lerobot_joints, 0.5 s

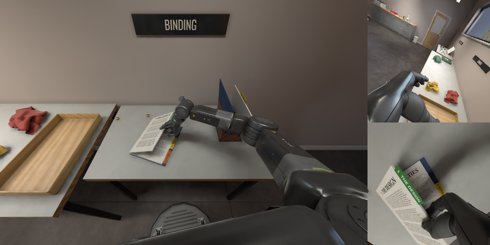R joints 62 22 -76 80 -107 63 -28, 524 30 913, 18 87 -45, -2 -45 -89, 0, tips 17 40 124, 23 55 125, 6 52 124, -10 40 63, -20 38 55. L joints 51 130 -1 139 -97 100 -24, 236 468 1392, 84 28 -48, 34 -94 6, 96, tips 15 12 123, 21 -106 124, 4 -106 125, -13 -107 122, -28 -104 102. Torso joints 373. Base. Head -10 48. Camera 69 -12 1464, 66 -12 -74, -17 -98 0
{"right_j1.pos": 62.2, "right_j2.pos": 22.0, "right_j3.pos": -76.1, "right_j4.pos": 79.6, "right_j5.pos": -107.0, "right_j6.pos": 62.7, "right_j7.pos": -28.3, "right_grip.pos": 0, "right_thumb_x.pos": 17.3, "right_thumb_y.pos": 39.7, "right_thumb_z.pos": 124.2, "right_index_x.pos": 22.5, "right_index_y.pos": 55.1, "right_index_z.pos": 125.3, "right_middle_x.pos": 6.2, "right_middle_y.pos": 51.6, "right_middle_z.pos": 124.3, "right_ring_x.pos": -9.9, "right_ring_y.pos": 39.8, "right_ring_z.pos": 62.8, "right_little_x.pos": -20.5, "right_little_y.pos": 38.0, "right_little_z.pos": 54.8, "left_j1.pos": 51.4, "left_j2.pos": 129.7, "left_j3.pos": -0.9, "left_j4.pos": 139.2, "left_j5.pos": -97.2, "left_j6.pos": 99.7, "left_j7.pos": -23.8, "left_grip.pos": 100, "left_thumb_x.pos": 15.0, "left_thumb_y.pos": 12.0, "left_thumb_z.pos": 123.1, "left_index_x.pos": 21.1, "left_index_y.pos": -105.7, "left_index_z.pos": 124.2, "left_middle_x.pos": 3.9, "left_middle_y.pos": -106.2, "left_middle_z.pos": 125.3, "left_ring_x.pos": -12.6, "left_ring_y.pos": -106.9, "left_ring_z.pos": 121.5, "left_little_x.pos": -28.2, "left_little_y.pos": -104.4, "left_little_z.pos": 102.2, "t1.pos": 373.0, "forward.pos": 0.0, "left.pos": 0.0, "turn_left.pos": 0.0, "pan.pos": -10.0, "tilt.pos": 48.0}

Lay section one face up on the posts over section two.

{"right_j1.pos": 62.0, "right_j2.pos": 21.9, "right_j3.pos": -75.9, "right_j4.pos": 78.3, "right_j5.pos": -106.6, "right_j6.pos": 62.3, "right_j7.pos": -29.7, "right_grip.pos": 0, "right_thumb_x.pos": 21.4, "right_thumb_y.pos": 79.4, "right_thumb_z.pos": 100.7, "right_index_x.pos": 18.9, "right_index_y.pos": 34.9, "right_index_z.pos": 116.0, "right_middle_x.pos": 4.1, "right_middle_y.pos": 34.3, "right_middle_z.pos": 113.3, "right_ring_x.pos": -10.0, "right_ring_y.pos": 39.9, "right_ring_z.pos": 62.9, "right_little_x.pos": -19.9, "right_little_y.pos": 38.1, "right_little_z.pos": 54.5, "left_j1.pos": 51.5, "left_j2.pos": 129.7, "left_j3.pos": -1.0, "left_j4.pos": 139.3, "left_j5.pos": -97.2, "left_j6.pos": 99.7, "left_j7.pos": -23.8, "left_grip.pos": 100, "left_thumb_x.pos": 15.0, "left_thumb_y.pos": 11.9, "left_thumb_z.pos": 123.1, "left_index_x.pos": 21.1, "left_index_y.pos": -105.6, "left_index_z.pos": 124.2, "left_middle_x.pos": 3.9, "left_middle_y.pos": -106.2, "left_middle_z.pos": 125.3, "left_ring_x.pos": -12.6, "left_ring_y.pos": -106.9, "left_ring_z.pos": 121.5, "left_little_x.pos": -28.2, "left_little_y.pos": -104.4, "left_little_z.pos": 102.2, "t1.pos": 373.1, "forward.pos": 0.0, "left.pos": 0.0, "turn_left.pos": 0.0, "pan.pos": -10.0, "tilt.pos": 48.0}
